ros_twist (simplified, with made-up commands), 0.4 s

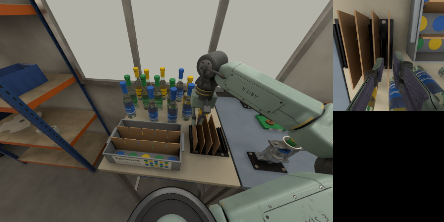R 594 -91 140, 0 0 -100, 0 100 0, 18. Base. Head 6 42. Camera 239 9 507, 74 8 -67, 11 -99 0

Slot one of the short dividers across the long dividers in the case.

twist: {linear: {x: 0.000, y: 0.000, z: -0.057}, angular: {x: 0.00, y: 0.00, z: 0.00}}
gripper: {position: 0.018}
cmd_vel: {linear: {x: 0.000, y: 0.000}, angular: {z: 0.000}}
head: {pan: 0.00, tilt: 0.00}
